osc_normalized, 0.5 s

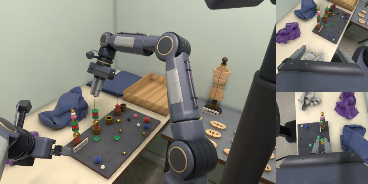R 512 -383 1008, 9 49 -86, 98 -18 0, 14. L 441 -32 1028, 18 -63 -76, -96 -27 0, 110. Camera 35 284 1489, 33 -80 -51, -91 -40 3

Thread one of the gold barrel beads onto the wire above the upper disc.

[0.010, 0.041, -0.074, 0.000, 0.000, 0.000, 0.83, 0.000, 0.000, 0.000, 0.000, 0.000, 0.000, -1.00]
